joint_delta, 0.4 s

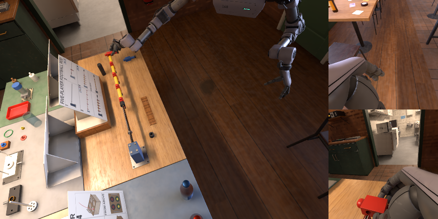R joints -1 52 65 -4 -68 152, 361 -830 965, 48 -50 -72, -72 -69 0, 25, tips 15 27 124, 22 67 125, 5 67 125, -12 42 56, -28 40 51. L joints -36 23 135 0 -74 98, 301 346 915, 29 -42 -86, -35 -88 31, 96, tips 15 12 123, 26 -105 124, 5 -106 125, -16 -106 122, -40 -102 103. Torso joints 536. Base. Camera 1223 150 1873, -47 -33 -82, -42 90 -11

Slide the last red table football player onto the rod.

R543461504451468483485t501516496i499492498m500493498r500500501l500500500 Lt500500500i500500500m500500500 B500500500
